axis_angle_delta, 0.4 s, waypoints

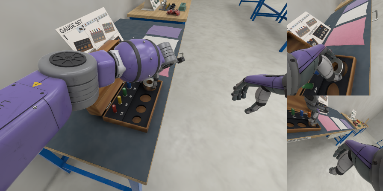R 456 -325 963, 0 0 -100, 99 17 0, 41, tips 15 19 125, 21 75 125, 4 74 126, -12 75 122. L 672 -34 874, 0 0 -100, -90 -45 0, 56, tips 16 -13 124, 22 -83 125, 4 -85 125, -13 -78 122. Base. Head 0 46. Camera 176 0 1288, 70 0 -72, 0 -100 0

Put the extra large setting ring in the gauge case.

right position: 0.0 0.0 0.0; gripper: 4.1; thumb: 0.0 0.0 0.0; middle: 0.0 0.0 0.0; ring: 0.0 0.0 0.0
left position: 0.4 -0.2 -0.4; rotation: 0.06 0.65 0.76 0.7; gripper: 4.1; thumb: 0.2 -3.5 -0.9; index: -0.1 2.2 -0.3; middle: 0.0 1.2 -0.2; ring: 0.0 0.3 -0.1
head: 0.0 -0.1
